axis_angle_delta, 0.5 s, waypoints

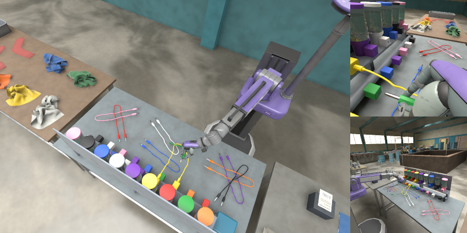R 745 -237 189, 55 0 -84, 2 -100 1, 0, tips 15 35 121, 16 59 122, 7 32 70, -8 29 63, -17 31 55. Base. Camera 1204 -94 1309, -50 -25 -83, -52 85 6

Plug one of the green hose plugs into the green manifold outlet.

position: 3.9 -0.2 -9.2; rotation: 0.64 0.29 0.71 0.6; thumb: 0.5 3.1 -1.5; index: 0.7 -3.2 -1.5; middle: 0.0 0.0 0.0; ring: -0.1 -0.1 0.0; little: 0.0 0.0 0.2
base: 0.0 0.0 0.0
